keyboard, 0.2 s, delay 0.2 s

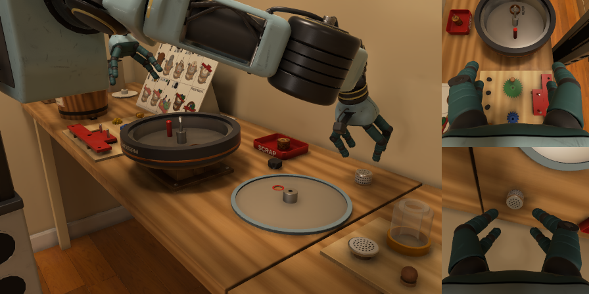R 311 320 802, 32 93 19, -75 12 65, 53, tips 19 -34 131, 19 34 131, -19 34 131, -19 -35 131. L -245 195 1091, 39 74 -54, -81 0 -58, 112, tips 19 66 131, 19 -66 131, -19 -66 131, -19 66 131. Base. Camera 1202, -1 36 93, 100 2 0

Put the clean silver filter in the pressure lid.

-
